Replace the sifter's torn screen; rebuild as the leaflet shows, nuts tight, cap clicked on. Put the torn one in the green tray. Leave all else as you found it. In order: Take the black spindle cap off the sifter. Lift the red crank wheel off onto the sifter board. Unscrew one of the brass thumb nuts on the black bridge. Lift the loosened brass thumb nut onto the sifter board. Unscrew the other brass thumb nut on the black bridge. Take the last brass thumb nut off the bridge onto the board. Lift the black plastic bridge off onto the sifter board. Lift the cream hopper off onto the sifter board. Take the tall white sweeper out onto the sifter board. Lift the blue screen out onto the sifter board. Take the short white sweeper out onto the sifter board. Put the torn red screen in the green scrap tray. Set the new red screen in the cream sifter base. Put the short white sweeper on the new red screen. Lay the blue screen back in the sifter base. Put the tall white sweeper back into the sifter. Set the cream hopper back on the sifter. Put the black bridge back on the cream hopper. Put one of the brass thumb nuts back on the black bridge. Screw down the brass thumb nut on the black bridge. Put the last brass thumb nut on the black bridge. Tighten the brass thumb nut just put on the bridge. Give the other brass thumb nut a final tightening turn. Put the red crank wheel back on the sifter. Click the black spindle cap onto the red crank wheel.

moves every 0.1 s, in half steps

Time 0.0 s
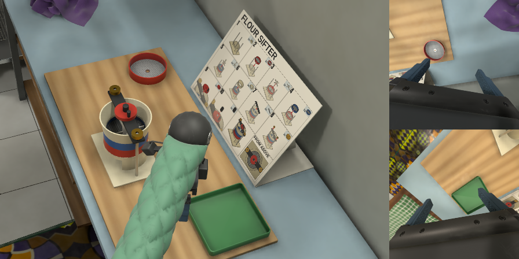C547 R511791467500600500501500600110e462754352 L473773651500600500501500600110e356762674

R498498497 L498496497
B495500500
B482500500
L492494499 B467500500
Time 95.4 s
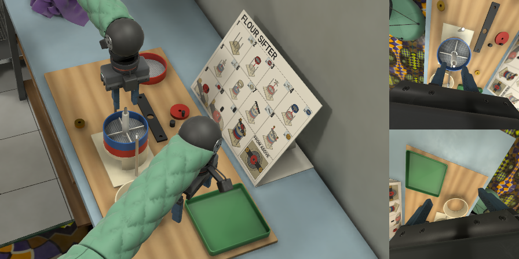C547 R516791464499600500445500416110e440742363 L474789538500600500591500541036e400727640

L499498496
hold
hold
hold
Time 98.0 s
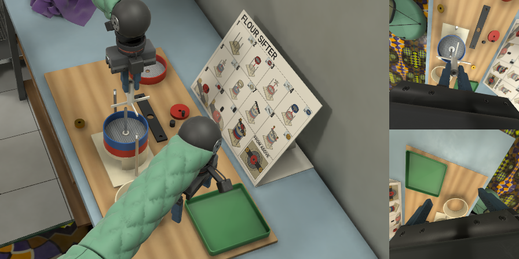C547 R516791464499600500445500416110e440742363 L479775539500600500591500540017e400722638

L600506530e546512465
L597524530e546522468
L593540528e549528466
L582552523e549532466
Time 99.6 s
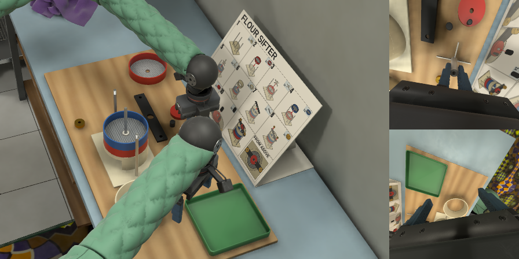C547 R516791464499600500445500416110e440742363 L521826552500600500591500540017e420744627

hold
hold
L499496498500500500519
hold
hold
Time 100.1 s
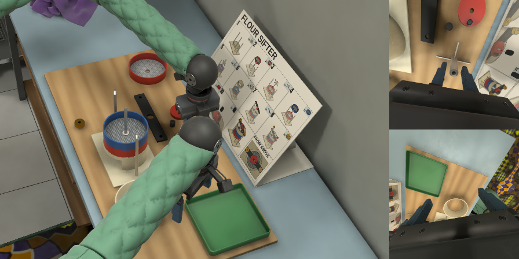C547 R516791464499600500445500416110e440742363 L521826552500600500591500540036e420744627

hold
L498480497
L498452497
L489430498504508502500
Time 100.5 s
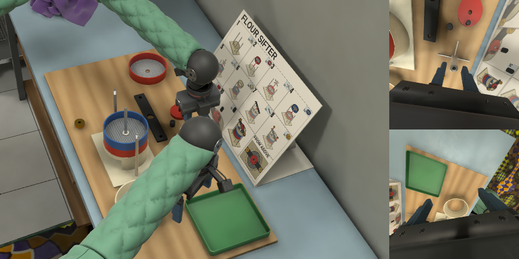C547 R516791464499600500445500416110e440742363 L521820552500600500592500540036e420742627

L474420499511522504500e504468485
L458420497516532505484e501458484
L441426494518534504500e494462492
L430438493518534504500e489468498
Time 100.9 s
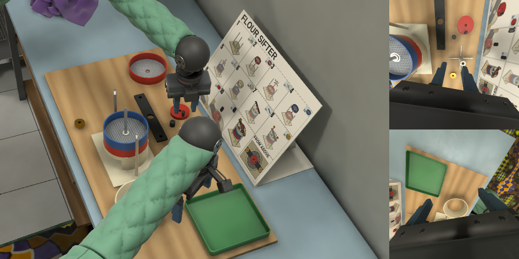C547 R516791464499600500445500416110e440742363 L511804551498599512598500518025e416733627

L425444494518534504500e487470502
L422450493518534501500e485472504
L418454491518534501500e482472506
L416462491518534501500e483478508
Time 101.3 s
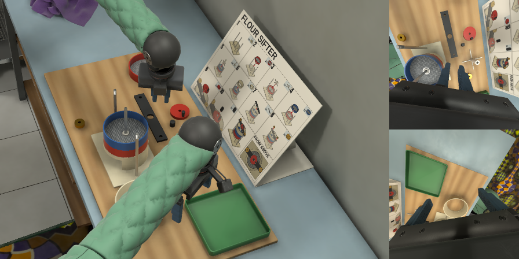C547 R516791464499600500445500416110e440742363 L494794550502597525600500492020e410725630

L414464489519534498500e482478509
L414468489518534497500e480478507
L413470488518534497500
L416476488516532495500
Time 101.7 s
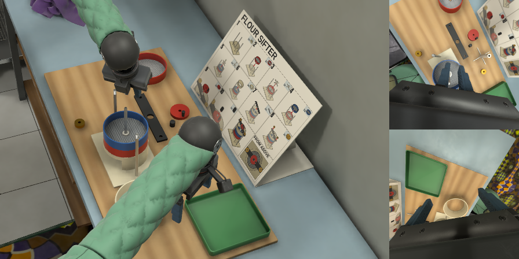C547 R516791464499600500445500416110e440742363 L478789548512593534595499470020e403720634

L416482488515532494500
L430492490514528495500e488492507
L450504493510522497500e496496501
L470508493506514498500
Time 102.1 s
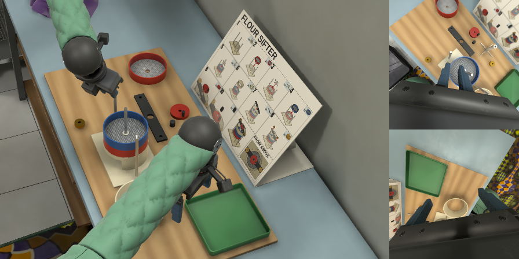C547 R516791464499600500445500416110e440742363 L463788546524588540586500449020e398718637

L486504495
hold
hold
hold
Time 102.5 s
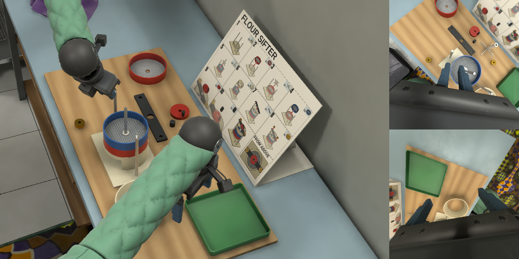C547 R516791464499600500445500416110e440742363 L462788546524588540586500448020e398718637

L496520498
L498546497
L499570498
L499578498e532534489
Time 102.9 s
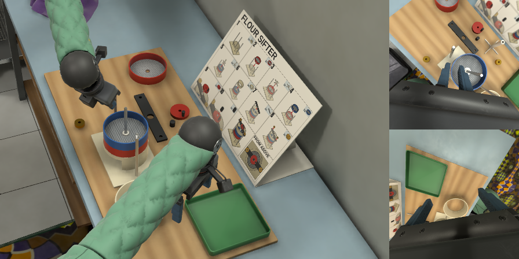C547 R516791464499600500445500416110e440742363 L462800546524588540586500448020e400722637

L497578500e530532490
L497562500e526528491
L496544498
L498524497
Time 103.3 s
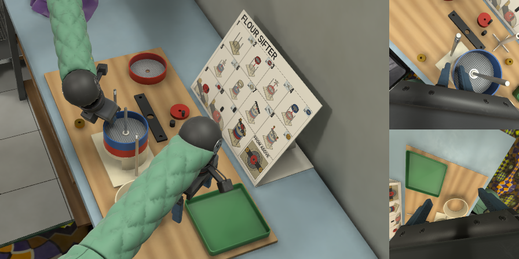C547 R516791464499600500445500416110e440742363 L462813546524588540586500448020e404727637

L498510497
hold
hold
L497496500500500500480
hold
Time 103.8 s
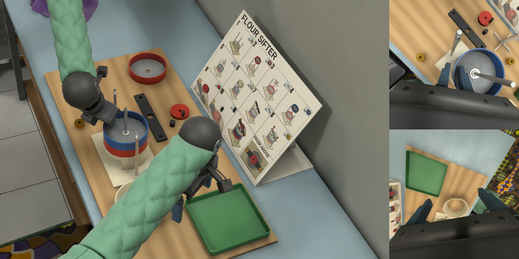C547 R516791464499600500445500416110e440742363 L462814546524588540586500448020e405728637

hold
hold
hold
hold
L498468497
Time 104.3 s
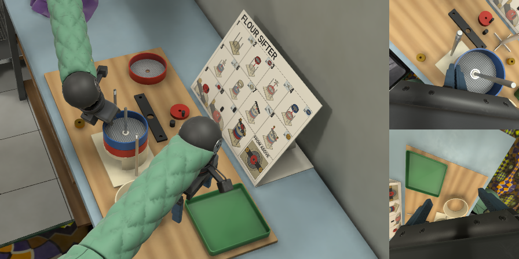C547 R516791464499600500445500416110e440742363 L462814546524588540586500448002e405728637

L498438497
L498414497e486470498
L499404498e482462499
L497396500e482464496
